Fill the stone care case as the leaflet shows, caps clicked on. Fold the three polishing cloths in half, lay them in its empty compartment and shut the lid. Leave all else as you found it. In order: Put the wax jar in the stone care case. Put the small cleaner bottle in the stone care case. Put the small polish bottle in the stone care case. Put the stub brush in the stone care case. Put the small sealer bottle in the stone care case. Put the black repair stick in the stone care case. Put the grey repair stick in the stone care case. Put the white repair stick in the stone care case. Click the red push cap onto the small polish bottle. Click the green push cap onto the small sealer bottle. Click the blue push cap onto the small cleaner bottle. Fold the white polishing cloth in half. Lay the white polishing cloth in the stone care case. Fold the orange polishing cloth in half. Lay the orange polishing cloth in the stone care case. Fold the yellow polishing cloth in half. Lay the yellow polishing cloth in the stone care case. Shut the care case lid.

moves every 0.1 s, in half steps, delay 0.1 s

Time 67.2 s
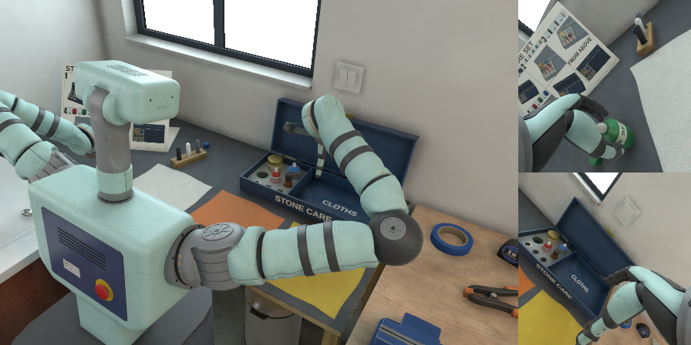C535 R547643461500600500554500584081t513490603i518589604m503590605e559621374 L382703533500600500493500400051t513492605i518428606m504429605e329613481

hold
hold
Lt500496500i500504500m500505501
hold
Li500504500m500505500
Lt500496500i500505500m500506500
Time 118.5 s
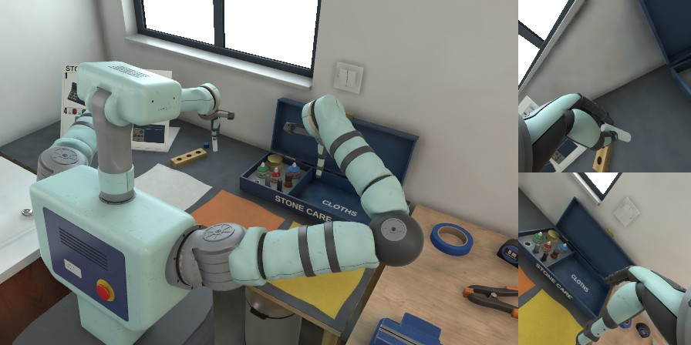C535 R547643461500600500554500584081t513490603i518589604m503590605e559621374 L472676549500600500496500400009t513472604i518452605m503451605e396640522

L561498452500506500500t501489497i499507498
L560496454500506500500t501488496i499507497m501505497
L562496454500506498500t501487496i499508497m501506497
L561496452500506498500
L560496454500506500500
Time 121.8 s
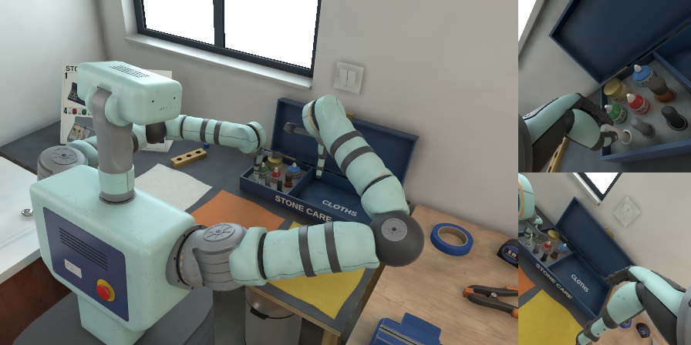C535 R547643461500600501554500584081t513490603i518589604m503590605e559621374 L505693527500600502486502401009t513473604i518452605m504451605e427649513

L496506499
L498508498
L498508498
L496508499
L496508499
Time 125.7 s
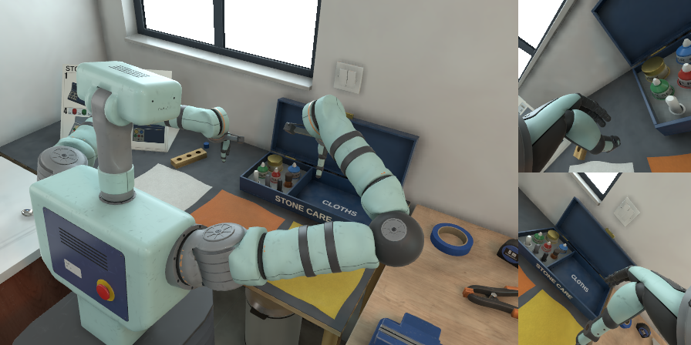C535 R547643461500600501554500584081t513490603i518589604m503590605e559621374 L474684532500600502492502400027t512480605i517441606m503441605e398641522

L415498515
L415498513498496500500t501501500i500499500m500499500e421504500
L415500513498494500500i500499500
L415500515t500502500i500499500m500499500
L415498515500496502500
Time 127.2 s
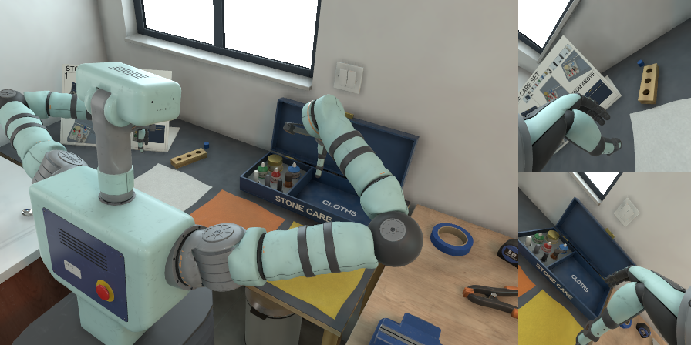C535 R547643461500600501554500584081t513490603i518589604m503590605e560621374 L405684545500600500504500400035t512484605i518437606m503436605e335627497

L417502503500494500500
L418504494500492502500
L420508490500490500500i500499500
L419510488500490500500
L419508486500492500500
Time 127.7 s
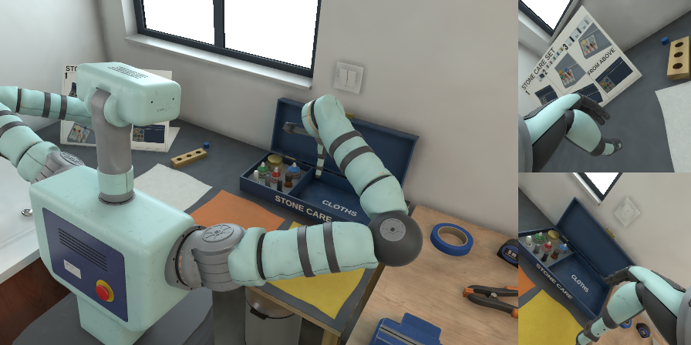C535 R547643461500600500554500584081t513490603i518589604m503590605e560621374 L382687544500600500512500401036t512485605i518436606m503436605e328615480

L419508486500492500500
L417510487500490502500t500501500
L417510487500490500500
L419510486500490500500
L419510486500490500500
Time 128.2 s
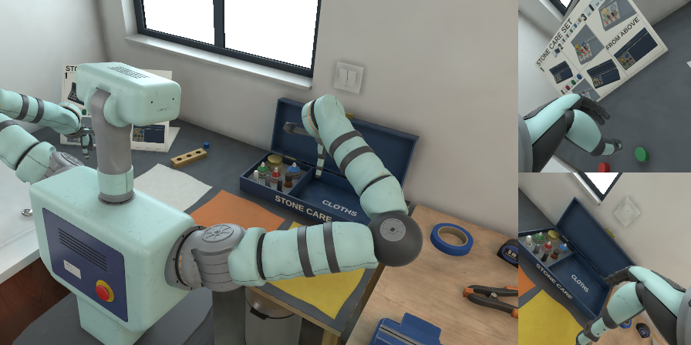C535 R547643461500600500554500584081t513490603i518589604m503590605e560621375 L360690541501600501520501402037t512485605i518436606m503436605e327606466

L419510486500490500500m500499500
L425516487500492502500e493496483
L435526488500492502500e491506493
L456536491e491514507
L477544493
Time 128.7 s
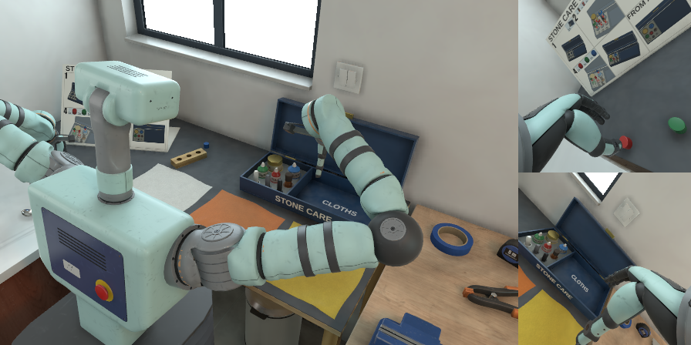C535 R547643461500600500554500584081t513490603i518589604m503590605e560621374 L341697538501600501527501404037t512485605i518436606m503435605e326606462

L489536496
L493524495
L497510496
L499500496
hold
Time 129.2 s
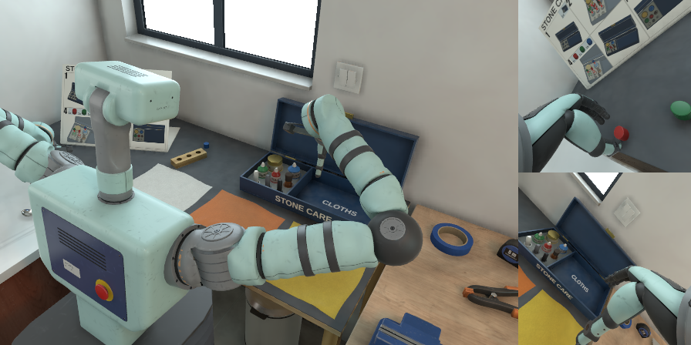C535 R547643461500600500554500584081t513490603i518589604m503590605e560621374 L339704537500600501527501404037t512485605i518436606m503435605e325609465

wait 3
L502498498
hold
L502496498
hold
hold
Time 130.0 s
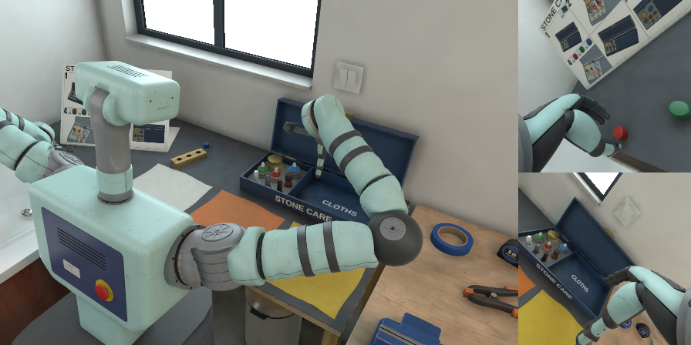C535 R547643461500600500554500584081t513490603i518589604m503590605e560621374 L340704537500600501527501404037t512485605i518436606m503435605e325609465

L500502498
L500506498
L500510500498500500500
L500514500
L502516498
L502516498
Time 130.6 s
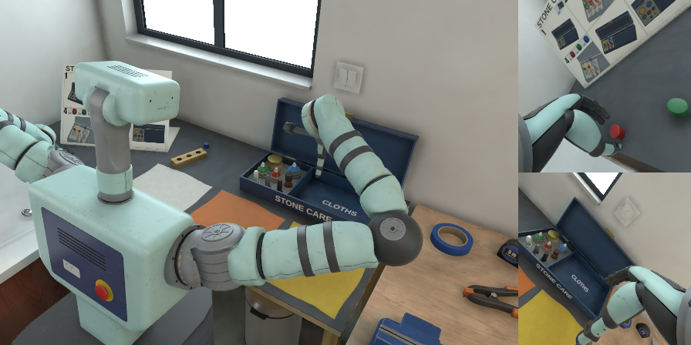C535 R547643461500600500554500584081t513490603i518589604m503590605e560621374 L340707538500600500527500404037t512485605i518436606m503435605e325611468

L500514498
L500510498
L500506498
L500504498
hold
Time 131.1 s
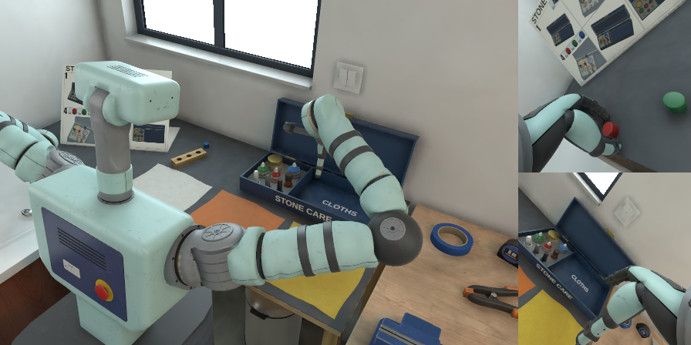C535 R547643461500600500554500584081t513490603i518589604m503590605e560621374 L340711538500600500527500404037t512485605i518436606m503435605e324613470

hold
hold
Lt500495500i500506500m500505500
hold
Lt500495500i500506500m500505500
Lt500495500i500506500m500505500
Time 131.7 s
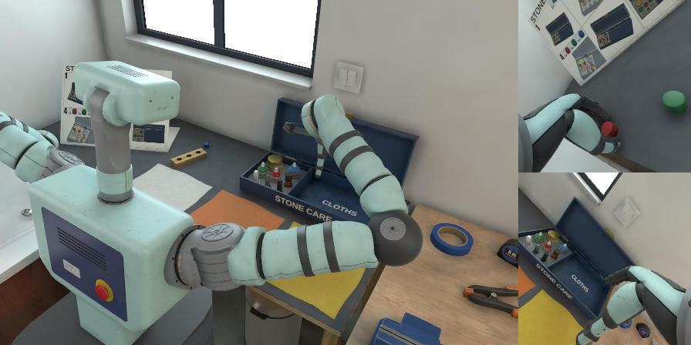C535 R547643461500600500554500584081t513490603i518589604m503590605e560621374 L340711538500600500527500404028t512481605i518441606m503440605e324613470

Lt500496500i500506500m500505500
Lt500496500i500506500m500505500
Lt500495500i500507500m500505500
Li500507500m500505500
Lt501500500i500502499m500505500
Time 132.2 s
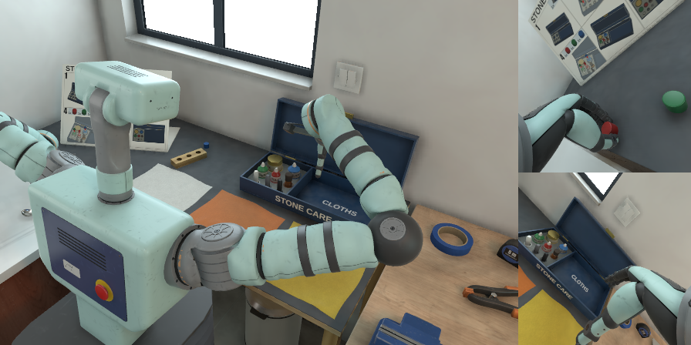C535 R547643461500600500554500584081t513490603i518589604m503590605e560621374 L340711538500600500527500404017t512477605i518448606m503447605e324613470

Lt500501500m500506500
Lm500506500
Lt500493498i500505499m500501499
Lt502483495i499510497m501503497
Lt502482495i499510497
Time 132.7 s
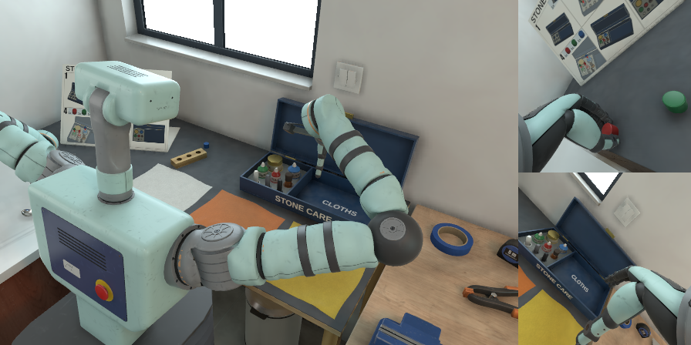C535 R547643461500600500554500584081t513490603i518589604m503590605e560621374 L340711538500600500527500404014t513477605i518451605m503450605e324613470

Lt502482494i499511496m501505497
L500498498t502482495i500512496m500506498
Lt502481494i500513495
hold
Lm500507497
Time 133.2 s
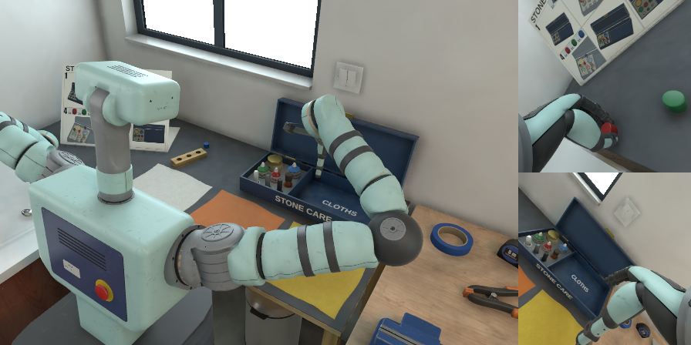C535 R547643461500600500554500584081t513490603i518589604m503590605e560621374 L340711538500600500527500404012t513475604i519452605m503450605e324613470

Lt502480493
Li498513495
L502488500t502479493m501507497
L502470500
L506452501t503478492i498514494
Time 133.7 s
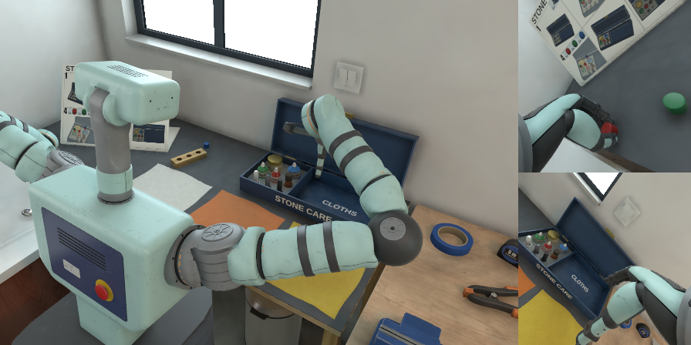C535 R547643461500600500554500584081t513490603i518589604m503590605e559621374 L340709538500600500527500404012t512475604i519452605m503450605e324612468

L512436502
L527434504500504500500m501508496
L547448505500508500500t503476491i497515493
L564466506500510498500t504476491m500509496
L574476507500512498500
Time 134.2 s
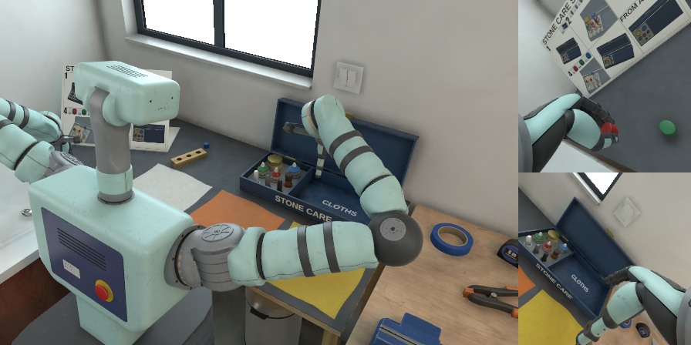C535 R547643461500600500554500584081t513490603i518589604m503590605e560621374 L351695540500600500523500403012t512475604i519452605m504450605e327606465

L580480508500514500500e495518523
L580480508500512500500
L580480506500512498500
L580480506502512498500
L582480506502512500500
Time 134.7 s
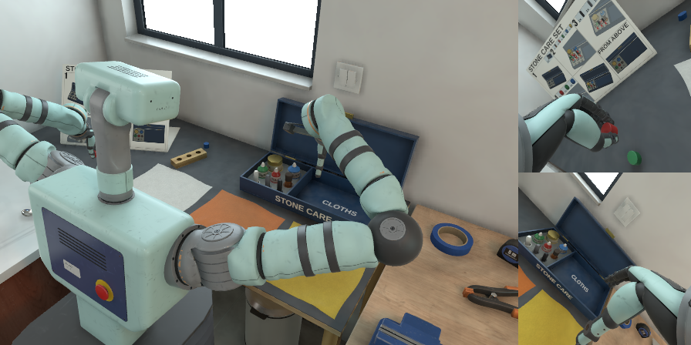C535 R547643461500600500554500584081t513490603i518589604m503590605e559621374 L373690542500600500511500401012t512475604i519452605m503450605e327611473

L582480506500514500500
L580480508500514500500
L580482508500512498500
L582482506500512498500
L581484502502512500500
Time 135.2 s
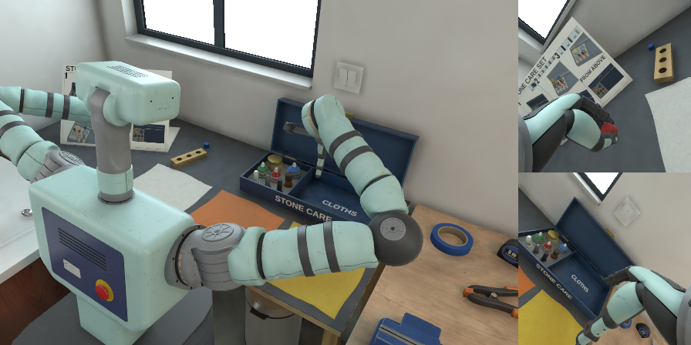C535 R547643461500600500554500584081t513490603i518589604m503590605e560621374 L396685544500600499499499400012t512475604i519452605m503450605e331621489

L580486496502512500500
L582490491500512500500
L581492489500510498500t505476490i498516492m501508496
L581494487500510498500
L583494487502512500500e559532554
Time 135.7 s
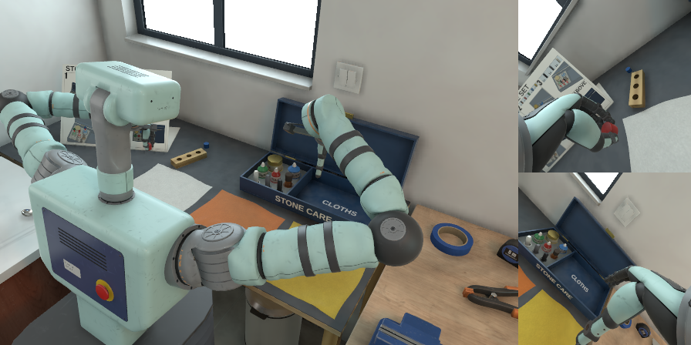C535 R547643461500600500554500584081t513490603i518589604m503590605e559621374 L419683543500600499488499401008t511474604i525454604m503452604e342633505

L583494487502512500500t506477491i492516492e567526550
L581496487500510500500
L581496487500510500500t508478491i493517491
L581494487502512498500i497518492
L581494485502512498500
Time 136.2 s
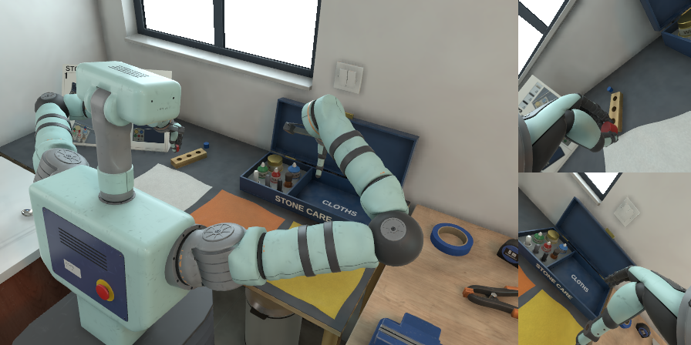C535 R547643461500600500554500584081t513490603i518589604m503590605e559621374 L442683540500600500477500403011t514474604i519450606m502452604e362639517

L581494485500510498500t504477491i498520491
L581494487500510498500i494521490m501505498
L581494487500512500500
L581494487502512500500t502478492i498520491
L581494487502510498500
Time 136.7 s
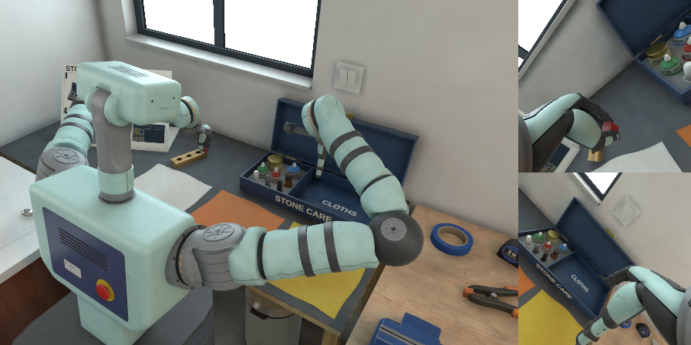C535 R547643461500600500554500584081t513490603i518589604m503590605e559621374 L466682537499600499467499405010t516474604i519450606m503452604e383642522

L579494488500510498500t500478492i497521490
L579494488500512498500t502478491i494521489
L579494488502512498500
L579494488502510498500t505477491i496520490
L581494487502510498500i498519491m501507497
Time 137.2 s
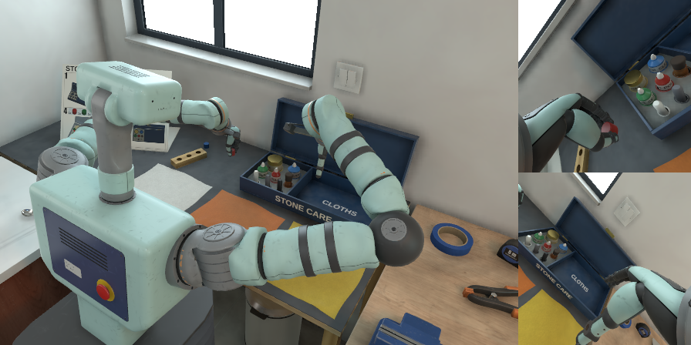C535 R547643461500600500554500584081t513490603i518589604m503590605e559621374 L489681534499600499458499409011t513475604i518451605m503451605e404644521

L579494488502512498500
L579494490502512498500
L579494490500510498500
L579494490502510498500
L569502489501510496500
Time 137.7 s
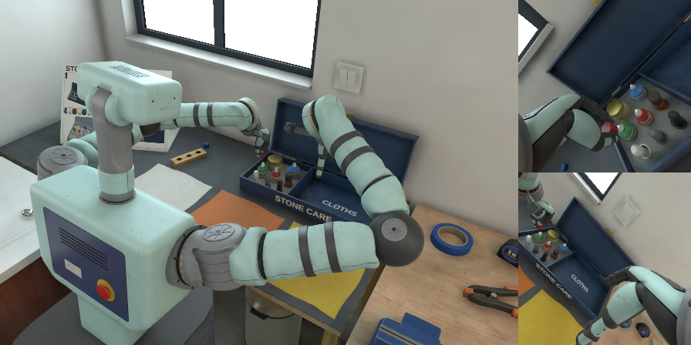C535 R547643461500600500554500584081t513490603i518589604m503590605e559621374 L512680531499600499449499414011t514475604i518451605m503452605e426645514

L551512492
L532520495502502498500
L516522498
L506516499t503480493i498517492m501505498
Lt502484495i498514494m501503498
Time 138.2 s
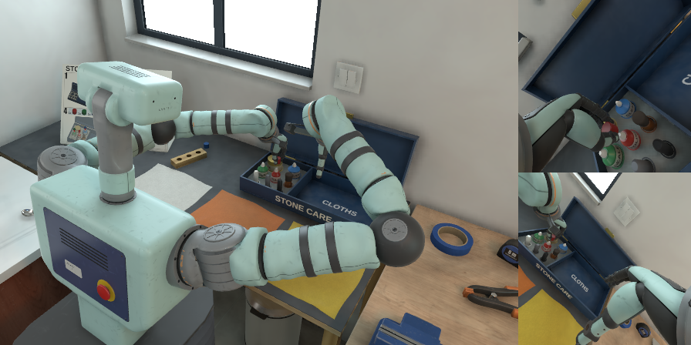C535 R547643461500600500554500584081t513490603i518589604m503590605e559621374 L522685529500600500446500416011t514475604i518451605m503452605e434647508

hold
hold
hold
hold
L494496499
hold
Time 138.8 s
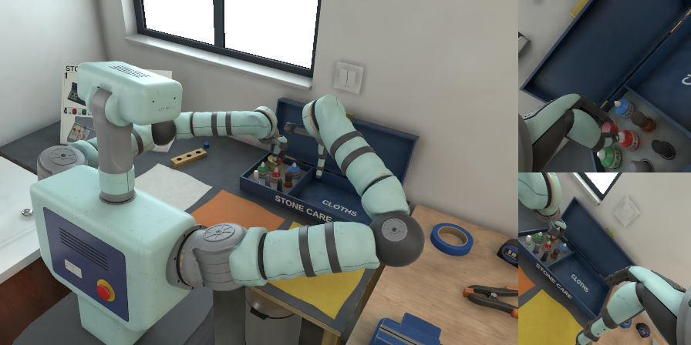C535 R547643461500600501554500584081t513490603i518589604m503590605e559621374 L521686529500600500446500416012t514475604i517450606m503452605e433648509

hold
L496496501
Lt500484495i499516494m501503499
hold
L496502499
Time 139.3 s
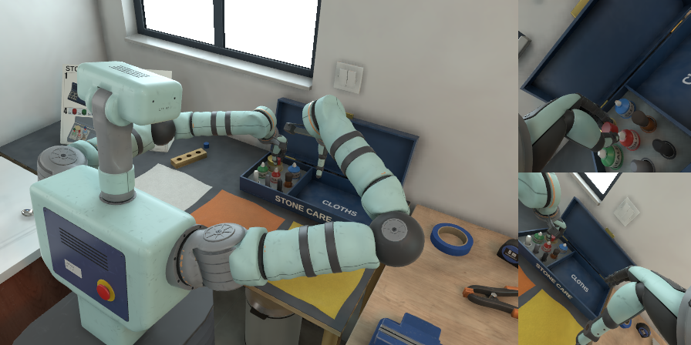C535 R547643461500600501554500584081t513490603i518589604m503590605e559621374 L521686530500600500446500416012t513475604i517450606m503451605e433648509

L494506501502500498500
L494506501504500497500
L494508501
L496508501502500500500
L496508501504500499500
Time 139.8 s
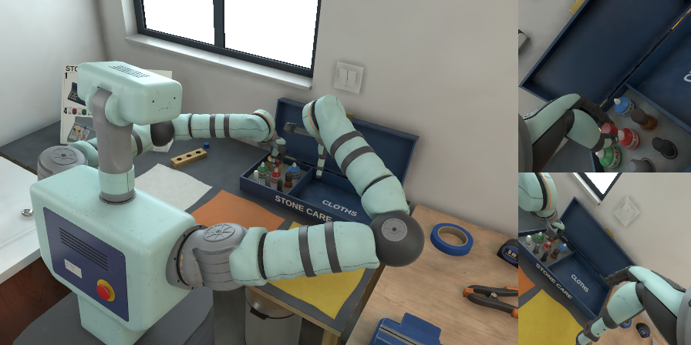C535 R547643461500600501554500584081t513490603i518589604m503590605e559621374 L521688530501600502446502416012t512476605i516452605m503450606e432649509

L496506501t503483495i500513495m501505498
L496504501
L496504499
L496504499
L496504499
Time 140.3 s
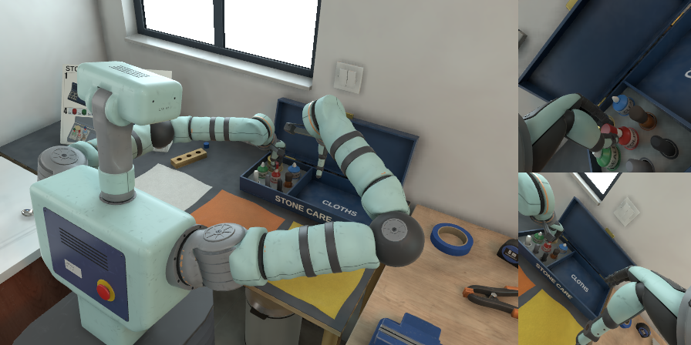C535 R547643461500600501554500584081t513490603i518589604m503590605e559621374 L520691530501600503446503416013t512476605i516452606m504450606e432651509

L498504498
L498504498
L496504499
L496504501
L496502501
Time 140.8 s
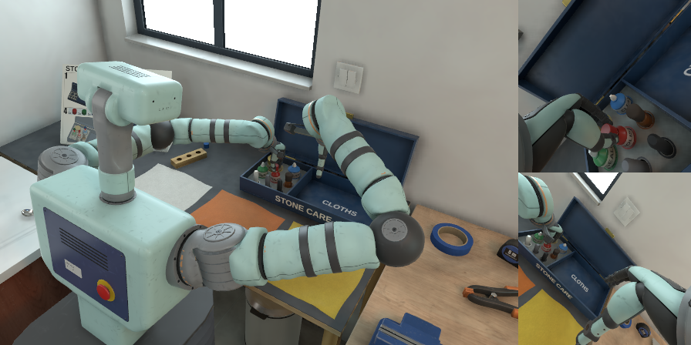C535 R547643461500600501554500584081t513490603i518589604m503590605e559621374 L521693530501600503446503416013t512476605i516452606m504450606e432652509

L496502499
L496504499
L498504498
L498506498t502480494i501515493
L496508501t503478492i501516492m500506497
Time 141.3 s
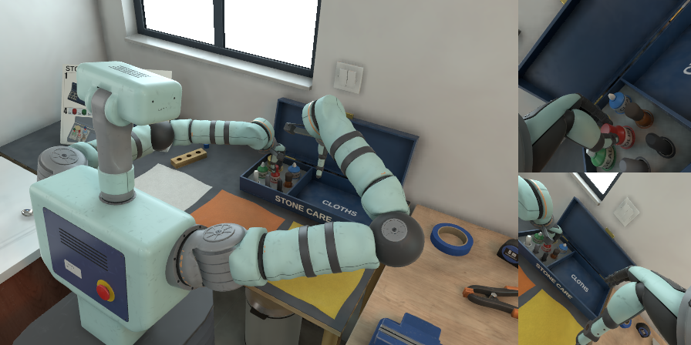C535 R547643461500600501554500584081t513490603i518589604m503590605e559621374 L521694530501600504446504416012t512476605i517452605m504450605e432652509

L496510501t503476491i500518491m500507497
L496512501
L496514499
hold
L496512501
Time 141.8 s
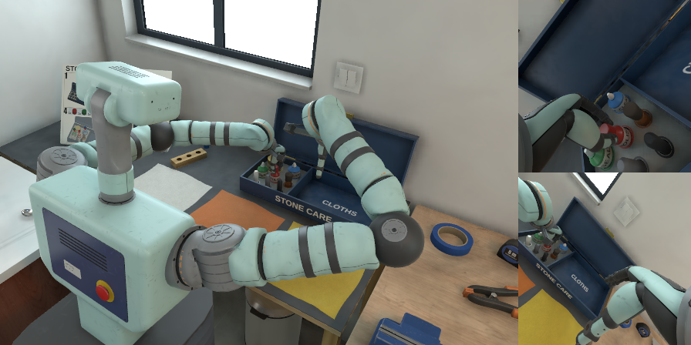C535 R547643461500600501554500584081t513490603i518589604m503590605e559621374 L521694530501600504446504416011t511475604i517453605m504450605e432653509

hold
hold
L494506501
L494502501
L496500501
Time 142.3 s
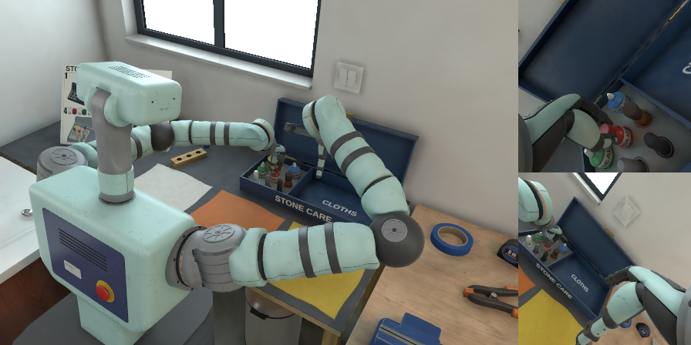C535 R547643461500600501554500584081t513490603i518589604m503590605e560621374 L521694530501600503446504416012t511476604i517453605m504450605e432653509

L494496501
L494492501
L496492501t505476491i500516492
L498492498
hold
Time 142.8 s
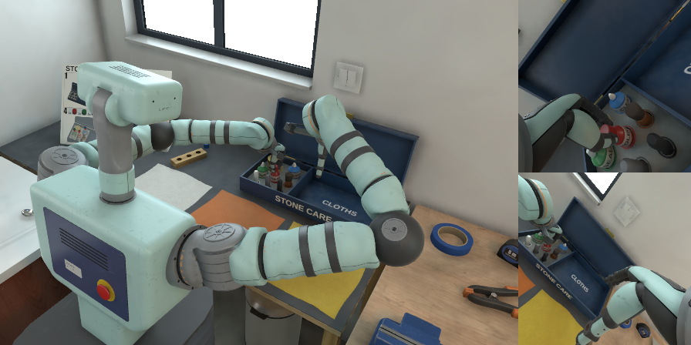C535 R547643461500600501554500584081t513490603i518589604m503590605e559621374 L521693531501600503446503416012t512476605i515453604m504451605e432652509

hold
L496496499
hold
Lt501475491m500505498
hold
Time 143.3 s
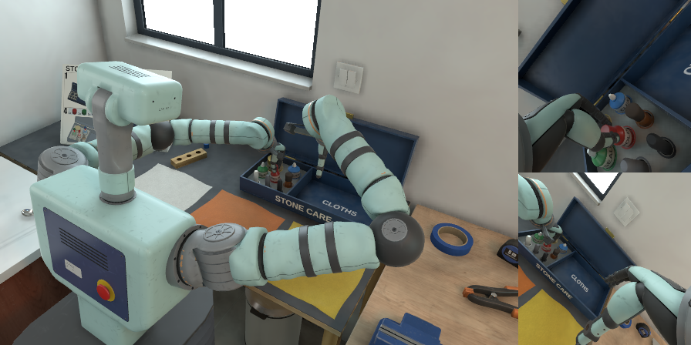C535 R547643461500600501554500584081t513490603i518589604m503590605e559621374 L521693530501600503446503416012t514476605i514453604m503452605e432652509

L496500499
L496502499
L496502499
L498502498t500475491
hold
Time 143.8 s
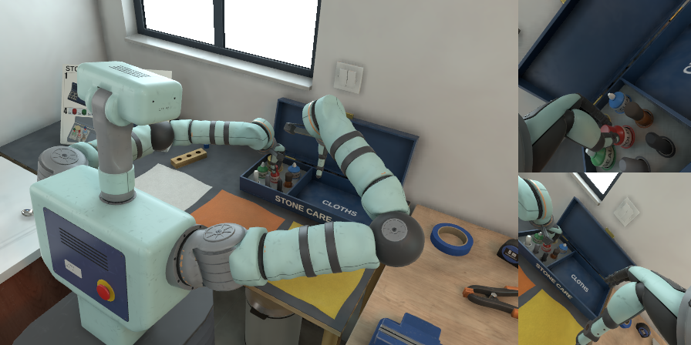C535 R547643461500600501554500584081t513490603i518589604m503590605e559621374 L521694530501600503446504416012t514476605i514453604m503451605e432653509

hold
L496500501
hold
L498498498
Lt500475490i502517492
L496498501
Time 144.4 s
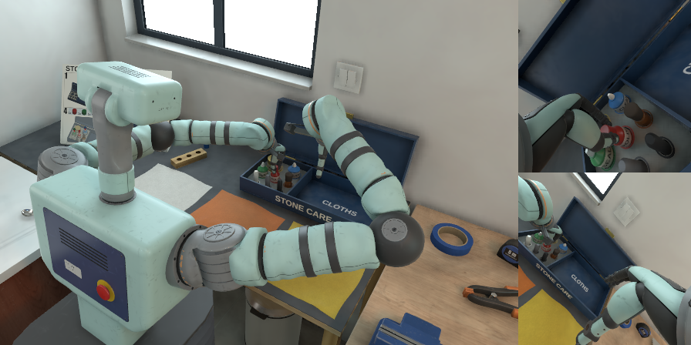C535 R547643461500600501554500584081t513490603i518589604m503590605e559621374 L521694530501600503446503416012t512476605i516453604m503451605e432653509

hold
Lt502477491i497511495m501511495
Lt504479493i497505499m501516493
Lt503487496i499499501m501515494
Lt501496499i501498501m501506498
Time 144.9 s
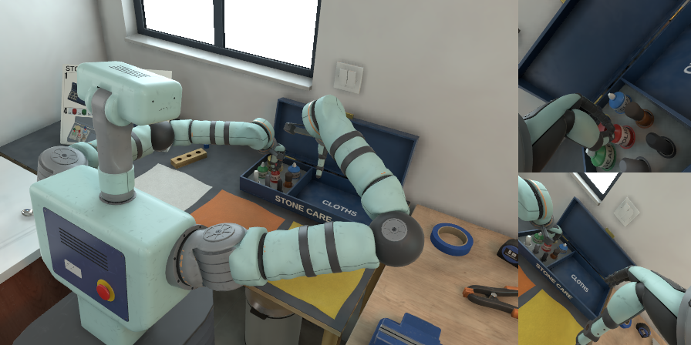C535 R547643461500600501554500584081t513490603i518589604m503590605e559621374 L521694531501600504446504416002t509469603i517465600m501444607e432653509

Lt500502500i502498500m501500500
Lt500503500i502497501m501500500
Lt500503500i502496501m501499500
Lt500503500i502496501m501499499
Lt501507500i504487502m501497498
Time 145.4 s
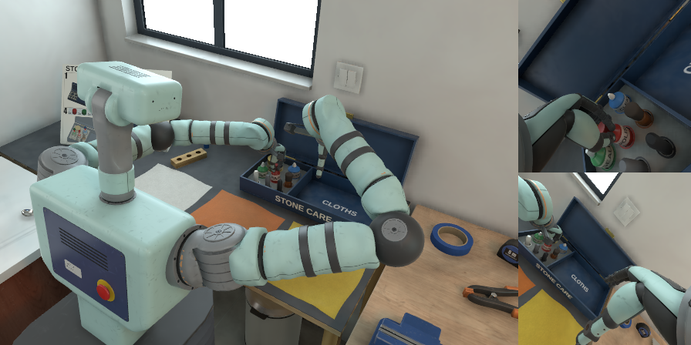C535 R547643461500600501554500584081t513490603i518589604m503590605e559621374 L521694530501600503446503416009t509473603i519462601m502441608e432653509

Lt502510501i502477504m501494497
Li499473504
Lt502506501i495480502m501497498
Li497494501m500501500
Li498502500
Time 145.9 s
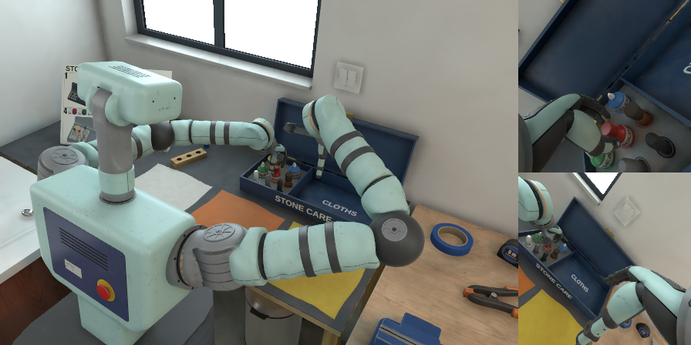C535 R547643461500600501554500584081t513490603i518589604m503590605e559621374 L521694530501600503446503416035t512483604i518434605m504436605e432653509

hold
Li500503500
Lm500501500
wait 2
L496480499
L494460499
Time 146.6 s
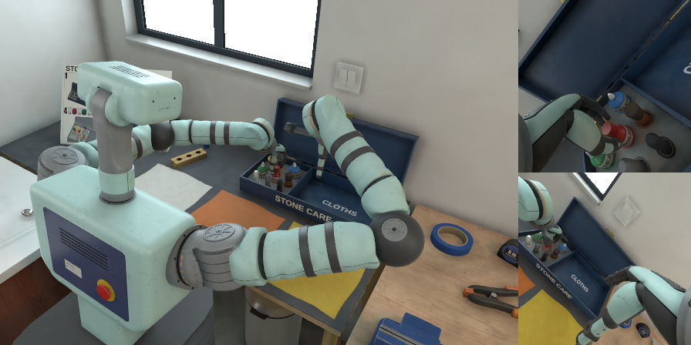C535 R547643461500600501554500584081t513490603i518589604m503590605e559621374 L521694530501600503446503416032t512483604i518439605m503438605e432652509

L484448500
L470446501500498500500
L446462504500492500500
L426482507498490500500i500499500m500499500
L414494509498488500500
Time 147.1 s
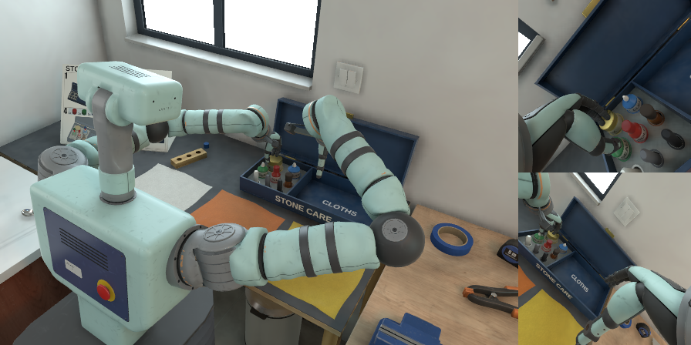C535 R547643461500600501554500584081t513490603i518589604m503590605e559621374 L512683531501600504450504414032t512483604i518439605m503438605e422648515

L410500508498488500500t501501500
L410500508498488500500
L410500508498488502500
L410498508498488502500
L410500508496486503500i500499500m500499500
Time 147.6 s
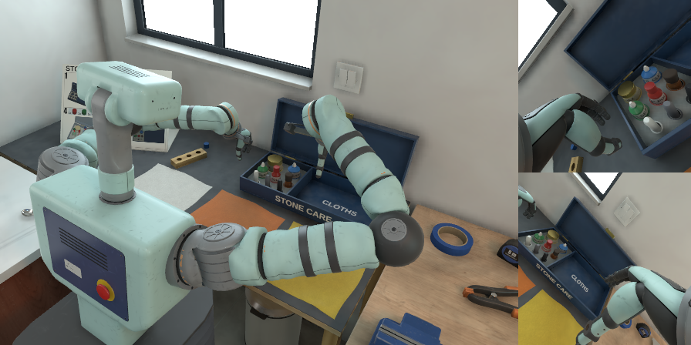C535 R547643461500600501554500584081t513490603i518589604m503590605e559621374 L488683534502600503459504409034t513484604i518438605m503438605e401647522

L410500508496486503500
L410500510498488502500t500501500
L410498510498488502500
L410500508498488502500
L412500508498488500500
